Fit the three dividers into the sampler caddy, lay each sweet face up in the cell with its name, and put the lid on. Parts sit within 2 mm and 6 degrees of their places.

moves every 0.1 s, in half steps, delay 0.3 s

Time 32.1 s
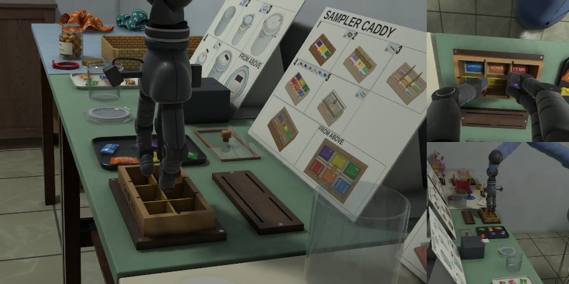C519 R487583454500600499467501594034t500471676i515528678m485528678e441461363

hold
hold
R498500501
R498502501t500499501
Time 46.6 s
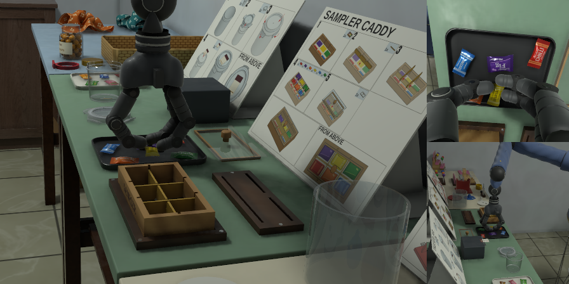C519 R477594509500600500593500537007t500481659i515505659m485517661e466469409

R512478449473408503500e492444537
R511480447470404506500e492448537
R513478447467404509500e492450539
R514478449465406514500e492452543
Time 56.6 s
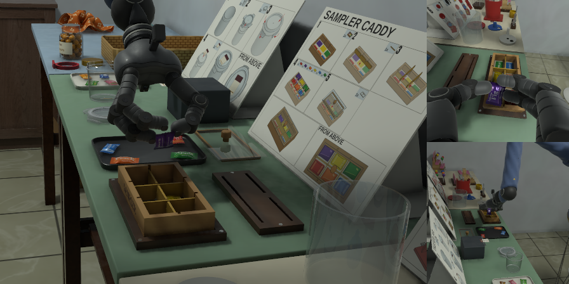C519 R487575471531558425408496460013t500478659i515508658m485520661e451429482

hold
hold
R498498501
hold
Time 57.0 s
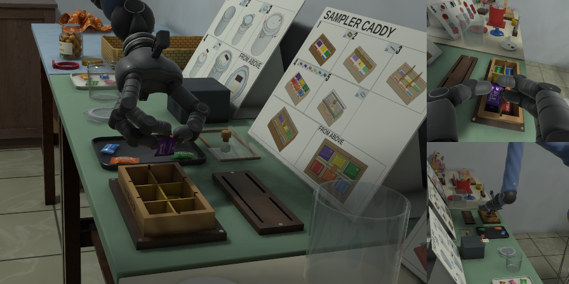C519 R488576468532554422410492457013t500478659i515508658m485520661e448430491

R499502503501500502500
R499512504501502504500
R499522504502504506500
R500528506504504505500
R498528507504504505500
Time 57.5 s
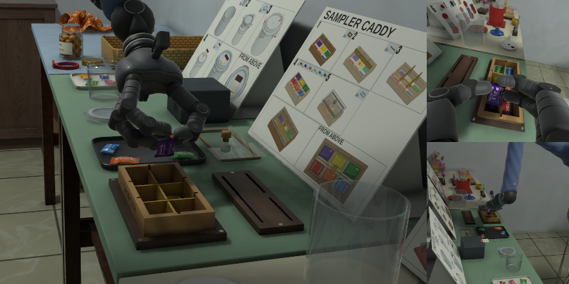C519 R488576468532555422410492457013t500478659i515508658m485520661e449430491

R496524506e517530494
R496520506e516530497
R497516503e512524498
R499508503e507516502
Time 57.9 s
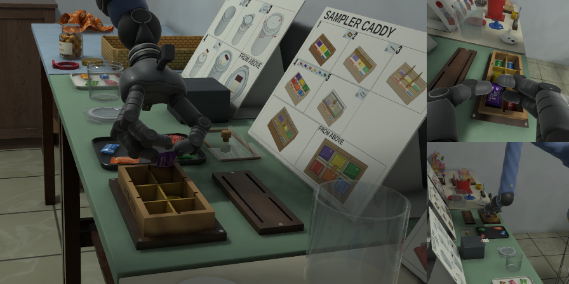C519 R488582469527558423409489460013t500478659i515508658m485520661e451434489

Re504510501
hold
hold
R498498501t500502499m500497498
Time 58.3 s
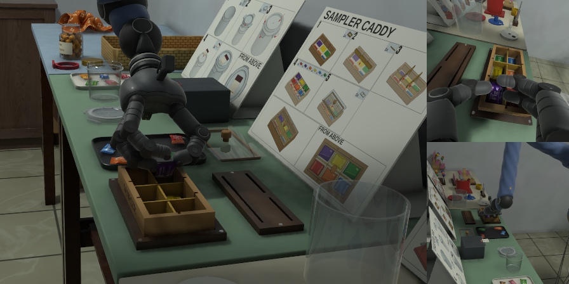C519 R488586469526558423409488460013t500478659i515508658m485520661e453438489

R498500501t500499500m500499500
Rt500498500i500502500m500502500
Rt500497500i500503500m500503500
R497494503t500496500i500507500m500506500
R497490503t500490500i500517501m500511500
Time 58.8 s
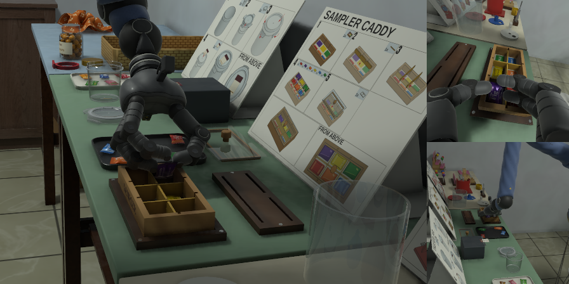C519 R488586469526558423409488460014t500478659i515508658m485520660e454439489

R498484501t500494500i500517502m500507500
R499478503i500514501
R499476522504502501500
R498478543513504502500
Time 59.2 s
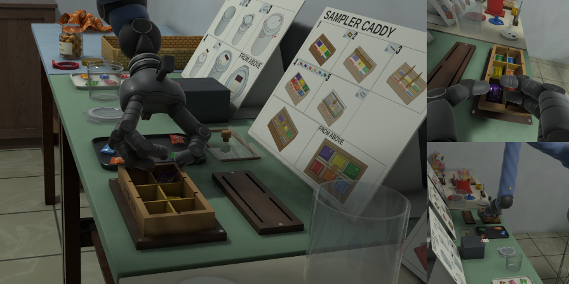C519 R488586470527558423409488460026t500472659i515515659m485526661e453438489

R497490569527506503500
R496504586538510506500
R498512596547514507500e514486419
R498518603552514509500e520496406
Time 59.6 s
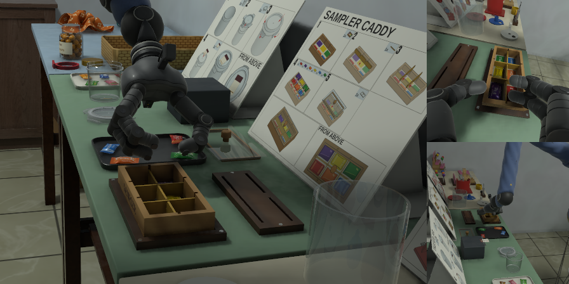C519 R488582474525561425409490461038t500469659i515529660m485530661e452434487

R497518605553516511500e526512400
R499518604553518511500e530528398
R500520602551518514500e533540400
R498520598550516514500
